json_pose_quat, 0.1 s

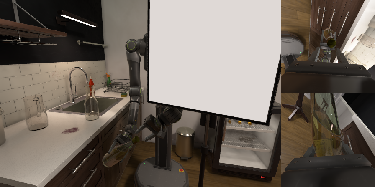R 546 -204 808, 92 -15 -37, 15 -73 67, 77. L 547 -45 964, -13 -71 -69, 19 -70 69, 55. Camera 1213 131 1359, -94 -26 -24, -26 96 -1
{"right": {"position": [0.546, -0.204, 0.808], "rotation": [0.260, 0.784, 0.263, 0.498], "gripper": 0.077}, "left": {"position": [0.547, -0.045, 0.964], "rotation": [0.381, 0.917, 0.064, -0.099], "gripper": 0.055}}

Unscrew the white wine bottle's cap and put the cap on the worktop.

{"right": {"position": [0.587, -0.206, 0.825], "rotation": [0.248, 0.799, 0.216, 0.502], "gripper": 0.067}, "left": {"position": [0.548, -0.038, 0.971], "rotation": [0.381, 0.917, 0.064, -0.101]}}
